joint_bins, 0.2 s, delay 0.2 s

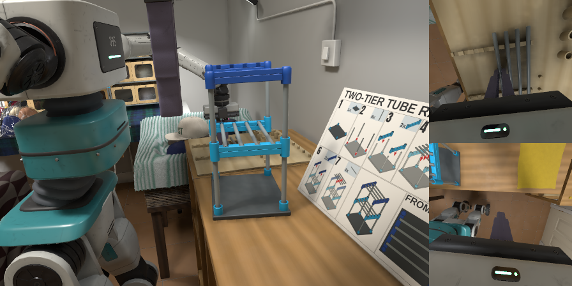R joints 141 80 -105 121 -63 116 -135, 299 -366 341, 0 -1 -100, 0 -100 1, 0. L joints 97 69 -122 105 -94 64 -47, 407 379 25, 0 0 -100, 99 11 0, 8. Torso joints 384. Base. Camera 333 -706 406, 4 95 -32, 100 -6 -6

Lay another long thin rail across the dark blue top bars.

128 128 128 128 128 128 128 1 141 135 136 135 135 147 126 0 128 128 128 128
